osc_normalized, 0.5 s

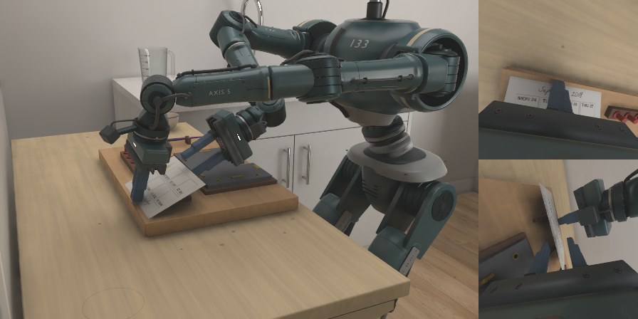R 563 89 92, 89 -1 -45, 45 -1 89, 35. L 687 103 49, 19 -18 -96, -1 -98 18, 0. Base. Camera 937 1016 427, -44 -84 -31, -89 46 0

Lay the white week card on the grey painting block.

[0.054, 0.003, -0.025, 0.000, 0.000, 0.000, 0.46, 0.000, 0.000, 0.000, 0.000, 0.000, 0.000, 0.98, 0.000, 0.000, 0.000]
